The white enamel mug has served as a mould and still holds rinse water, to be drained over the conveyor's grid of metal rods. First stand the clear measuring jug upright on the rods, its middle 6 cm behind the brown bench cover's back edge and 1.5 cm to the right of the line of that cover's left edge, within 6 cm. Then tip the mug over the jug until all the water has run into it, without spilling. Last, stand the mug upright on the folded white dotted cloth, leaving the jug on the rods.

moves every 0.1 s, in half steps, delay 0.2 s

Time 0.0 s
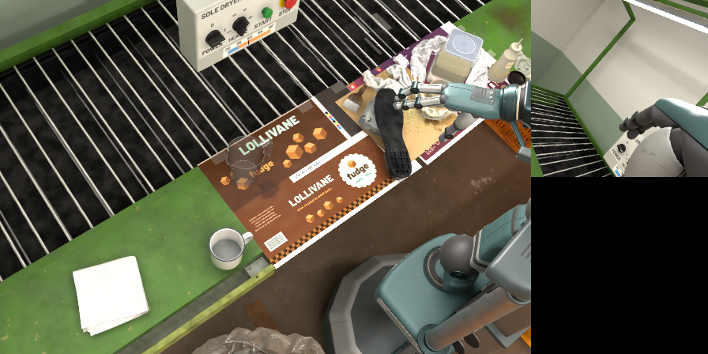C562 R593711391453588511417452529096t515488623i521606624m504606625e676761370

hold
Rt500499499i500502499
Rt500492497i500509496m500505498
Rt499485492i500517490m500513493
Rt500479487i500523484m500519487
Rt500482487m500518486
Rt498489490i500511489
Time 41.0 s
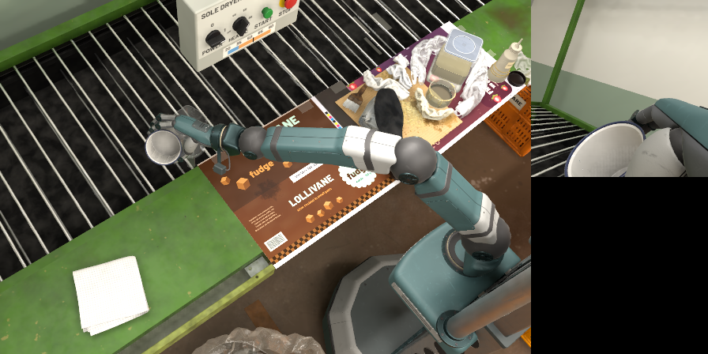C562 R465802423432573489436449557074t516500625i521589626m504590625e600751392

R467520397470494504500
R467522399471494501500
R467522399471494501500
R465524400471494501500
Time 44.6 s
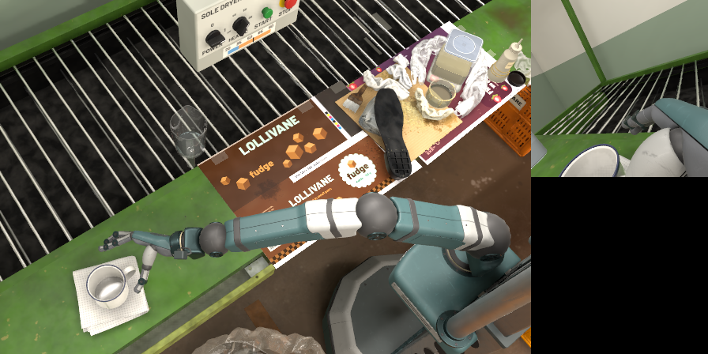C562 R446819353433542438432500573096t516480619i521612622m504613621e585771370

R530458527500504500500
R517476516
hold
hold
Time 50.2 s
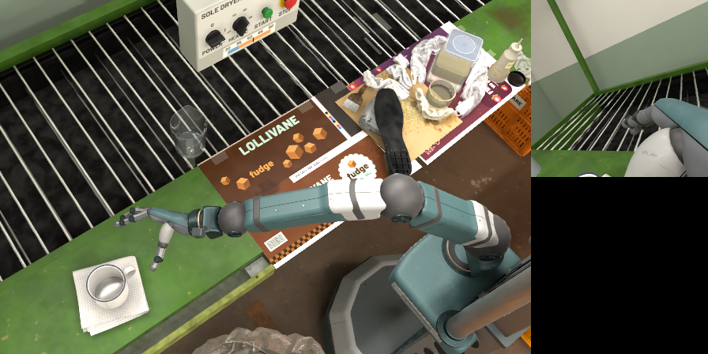C562 R454807362431542441435500576096t515481619i521612621m504613621e593757373

hold
hold
hold
hold
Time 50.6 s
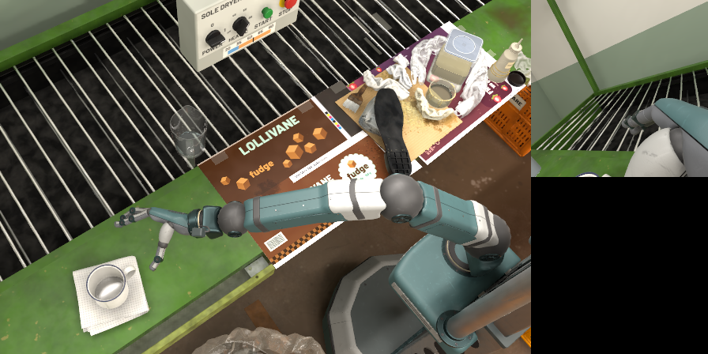C562 R454807362431542441435500576096t515481619i521612621m504613621e593757373

hold
hold
hold
hold
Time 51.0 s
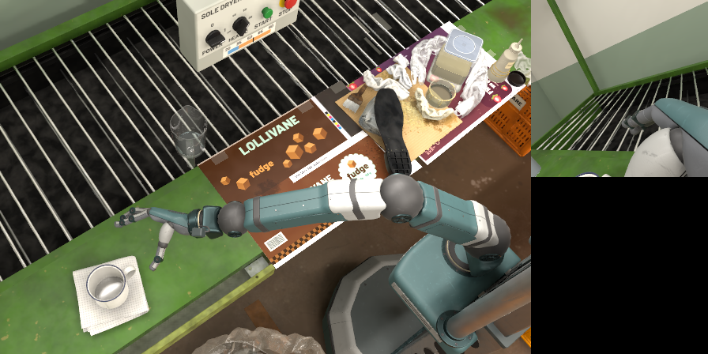C562 R454807362431542441435500576096t515481619i521612621m504613621e593757373

hold
hold
hold
hold
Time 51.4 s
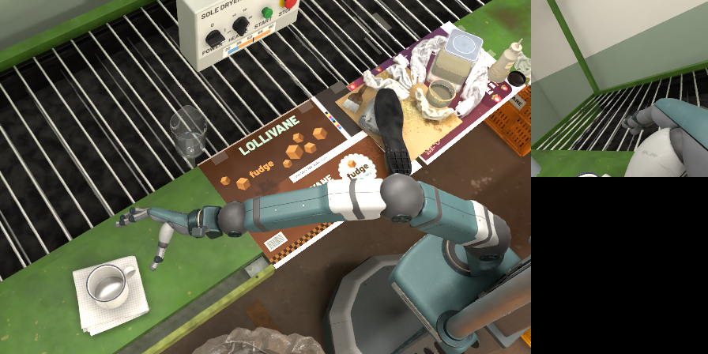C562 R454807362431542441435500576096t515481619i521612621m504613621e593757373

done
